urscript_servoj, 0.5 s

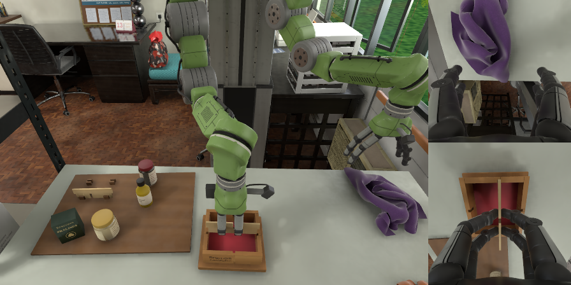R joints -18 49 -25 78 45 -127 63, 588 -33 92, 0 0 -100, 100 1 0, 0, tips 18 -6 146, 18 8 146, -18 8 144, -18 -7 144. L joints 34 -39 80 63 49 -133 105, 364 385 127, 0 0 -100, 0 -100 0, 126, tips 18 74 147, 18 -74 147, -18 -74 147, -18 74 147. Torso joints 843. Base. Camera 977 -35 645, -79 -6 -61, -6 100 -2
servoj([-0.3141, 0.8479, -0.4405, 1.3690, 0.7905, -2.2226, 1.0915]) # right
rq_move(255) # right
set_thumb([0.018, -0.006, 0.146]) # right
set_index([0.018, 0.008, 0.146]) # right
set_middle([-0.018, 0.008, 0.144]) # right
set_ring([-0.018, -0.007, 0.144]) # right
servoj([0.5858, -0.6728, 1.3998, 1.1035, 0.8505, -2.3134, 1.8346]) # left
rq_move(0) # left
set_thumb([0.018, 0.074, 0.147]) # left
set_index([0.018, -0.074, 0.147]) # left
set_middle([-0.018, -0.074, 0.147]) # left
set_ring([-0.018, 0.074, 0.147]) # left
set_torso([0.843])
set_base([0.000, 0.000, 0.0000])

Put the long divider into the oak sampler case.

servoj([-0.3140, 0.8395, -0.4387, 1.3371, 0.7550, -2.1591, 1.0496]) # right
rq_move(254) # right
set_thumb([0.018, 0.007, 0.140]) # right
set_index([0.018, -0.010, 0.137]) # right
set_middle([-0.018, -0.006, 0.138]) # right
set_ring([-0.018, 0.005, 0.138]) # right
set_base([0.000, 0.000, -0.0001])
